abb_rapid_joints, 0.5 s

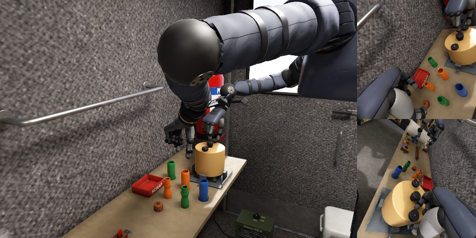R joints 44 39 -69 96 75 -51 -35, 469 -84 914, 0 0 -100, 21 98 0, 18, tips 15 24 124, 15 70 125, 6 43 73, -10 40 66, -21 39 59. L joints 70 69 -105 128 27 -44 62, 423 223 977, 0 0 -100, -92 39 0, 29, tips 15 -17 124, 15 -77 125, 6 -44 74, -10 -40 66, -21 -39 60. Torso joints 846. Base. Camera -20 852 1305, 57 -78 -27, -81 -58 -2
T_ROB_R: MoveAbsJ [43.6,39.3,-68.7,95.6,74.6,-50.8,-34.7], vmax, fine, tool0;
T_ROB_R: g_MoveTo 17.8;
T_ROB_R: Set_thumb [14.9,23.7,124.0];
T_ROB_R: Set_index [15.3,70.0,125.5];
T_ROB_R: Set_middle [5.9,43.0,73.5];
T_ROB_R: Set_ring [-10.1,40.0,65.9];
T_ROB_R: Set_little [-21.2,38.8,59.5];
T_ROB_L: MoveAbsJ [70.0,69.3,-105.4,127.5,27.2,-44.5,61.7], vmax, fine, tool0;
T_ROB_L: g_MoveTo 28.6;
T_ROB_L: Set_thumb [14.8,-16.6,124.1];
T_ROB_L: Set_index [14.7,-76.8,125.3];
T_ROB_L: Set_middle [6.1,-43.5,74.2];
T_ROB_L: Set_ring [-9.9,-40.1,66.1];
T_ROB_L: Set_little [-21.2,-38.8,59.8];
Set_torso [846.2];
Set_base [0.0,0.0,0.0];

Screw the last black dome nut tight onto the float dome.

T_ROB_R: MoveAbsJ [43.6,39.2,-68.7,95.7,74.5,-50.8,-34.6], vmax, fine, tool0;
T_ROB_R: g_MoveTo 10.4;
T_ROB_R: Set_thumb [15.0,28.4,125.0];
T_ROB_R: Set_index [15.4,63.4,125.6];
T_ROB_R: Set_middle [5.7,43.2,73.7];
T_ROB_R: Set_ring [-10.4,40.4,66.2];
T_ROB_R: Set_little [-20.8,38.5,59.4];
T_ROB_L: MoveAbsJ [70.0,69.4,-105.4,127.6,27.2,-44.5,61.7], vmax, fine, tool0;
T_ROB_L: g_MoveTo 28.9;
T_ROB_L: Set_index [14.6,-76.7,125.3];
T_ROB_L: Set_middle [6.5,-43.2,74.5];
T_ROB_L: Set_ring [-9.9,-40.1,65.8];
T_ROB_L: Set_little [-20.9,-38.8,59.9];
